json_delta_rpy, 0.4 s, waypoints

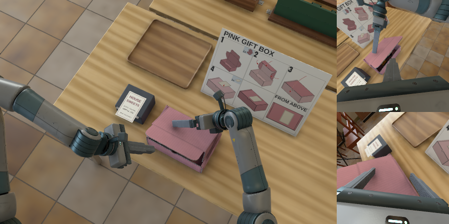R 715 -59 126, 3 63 -78, 69 -58 -44, 128. L 520 0 235, 43 -51 -75, -77 -64 0, 0. Base. Camera 200 -267 1486, 34 20 -92, 45 -89 -3

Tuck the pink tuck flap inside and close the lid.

{"right": {"position": {"x": 1.4, "y": 24.6, "z": -14.2}, "rotation": {"roll": 9.3, "pitch": 2.9, "yaw": -4.1}}, "left": {"position": {"x": 9.1, "y": -37.5, "z": -8.6}, "rotation": {"roll": -0.2, "pitch": 0.1, "yaw": 2.0}}, "base": {"forward": -0.2, "left": 0.0, "turn_left": 0.0}}
